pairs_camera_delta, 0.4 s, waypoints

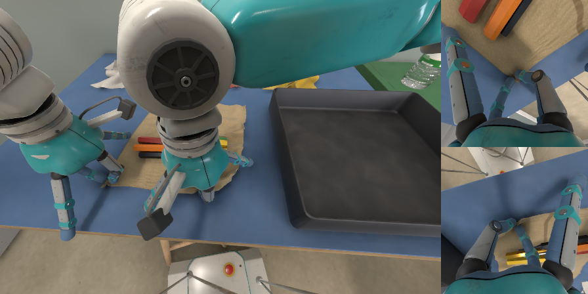R -33 69 283, 0 62 78, -47 -69 55, 2, tips 0 -6 124, 92 0 112, 0 10 124, -95 0 110. L -202 54 295, 1 62 79, 100 7 -7, 6, tips 0 11 123, 93 0 111, 0 -8 123, -92 0 112. Base. Head -9 52. Camera 278, 0 -62 -78

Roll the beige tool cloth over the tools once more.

R: position x=+2 y=+2 z=+1 rotation rx=-0.2 ry=+0.2 rz=-0.2 grip=-2 thumb thumb_x=+0 thumb_y=+11 thumb_z=-5 index index_x=+2 index_y=+0 index_z=-2 middle middle_x=+0 middle_y=-15 middle_z=-7 ring ring_x=+0 ring_y=+0 ring_z=+0 | L: position x=-2 y=+2 z=+2 rotation rx=-0.1 ry=-0.4 rz=+0.2 grip=-6 thumb thumb_x=+0 thumb_y=+0 thumb_z=+0 index index_x=+3 index_y=+0 index_z=-3 middle middle_x=+0 middle_y=+10 middle_z=+1 ring ring_x=-3 ring_y=+0 ring_z=-3 | base forward=+0 left=+0 turn_left=+0.0
